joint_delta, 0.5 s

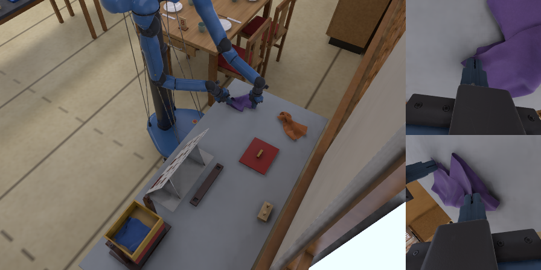R joints -32 -5 91 11 -47 72, 452 52 52, 46 45 -77, -55 -54 -64, 2. L joints -9 33 41 0 -75 -110, 596 132 19, -1 1 -100, -87 50 2, 1. Torso joints 784. Base. Camera 1023 -1156 1531, -32 48 -82, 84 55 0

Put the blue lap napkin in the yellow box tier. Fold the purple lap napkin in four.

R500500499500501500498 L504469585505451507499 B500500500
